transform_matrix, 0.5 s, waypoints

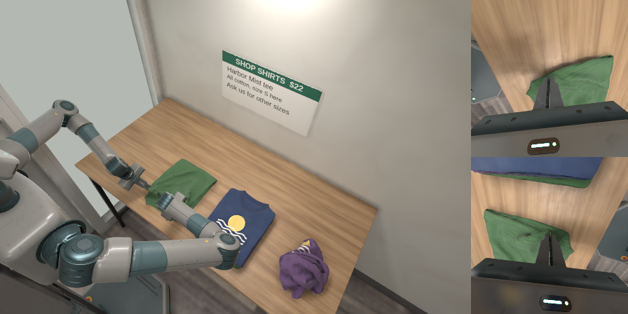R 503 -135 57, 33 14 -93, -94 0 -33, 4. L 502 105 58, 33 -14 -93, 94 -1 33, 4. Base. Camera 89 -698 1319, 53 33 -78, 57 -82 4
right matrix: 0.044 -0.944 0.328 0.503 -0.990 0.002 0.140 -0.135 -0.132 -0.331 -0.934 0.057; gripper: 0.004
left matrix: 0.053 0.943 0.327 0.502 0.990 -0.006 -0.144 0.105 -0.134 0.332 -0.934 0.058; gripper: 0.004
base: 0.000 0.000 0.000

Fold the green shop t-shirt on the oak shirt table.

right matrix: 0.047 -0.939 0.342 0.500 -0.990 0.001 0.139 -0.135 -0.131 -0.345 -0.929 0.051; gripper: 0.000
left matrix: 0.055 0.940 0.337 0.499 0.990 -0.007 -0.142 0.105 -0.131 0.341 -0.931 0.052; gripper: 0.006
